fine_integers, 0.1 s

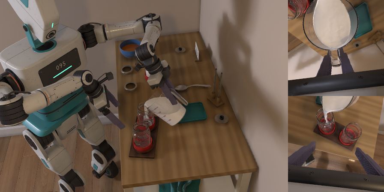R 385 68 179, 26 34 -91, 79 -61 0, 128. L 553 251 222, 43 17 -89, -35 94 0, 22. Base. Camera 1151 -548 1163, -52 53 -67, 76 64 -8
38536,6795,17933,-25969,-12702,-5745,12800,55253,25094,22193,-4741,26273,1219,2192,0,0,0

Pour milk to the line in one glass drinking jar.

38503,6782,17960,-25971,-12704,-5757,12800,54979,24916,22677,-4699,26000,1248,33,-19,1,0
